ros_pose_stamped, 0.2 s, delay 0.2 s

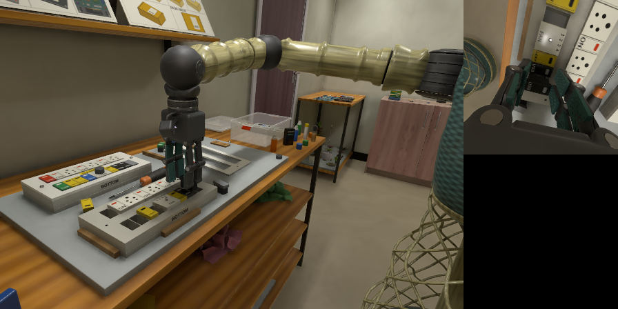R 787 -191 877, -1 0 -100, 68 -74 0, 41. Base. Camera 841 388 1138, -26 -91 -34, -97 25 5
pose: {position: {x: 0.7867, y: -0.1914, z: 0.8770}, orientation: {x: 0.932, y: 0.363, z: -0.004, w: 0.001}}
gripper: {position: 0.0406}
base: {forward: 0.0000, left: 0.0000, turn_left: 0.000}

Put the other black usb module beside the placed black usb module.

pose: {position: {x: 0.7864, y: -0.1911, z: 0.8624}, orientation: {x: 0.930, y: 0.367, z: -0.004, w: 0.001}}
gripper: {position: 0.0308}
